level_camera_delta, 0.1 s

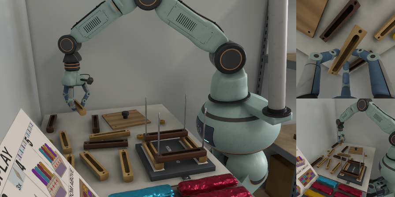R -301 356 1018, 0 100 0, -86 0 -50, 33, tips 0 -25 146, 21 13 147, -21 13 146. Base. Camera 444, 0 31 95, 100 0 0

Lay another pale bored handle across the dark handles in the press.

R525463474500503499485t500518492i495487496m505489496 B500500500
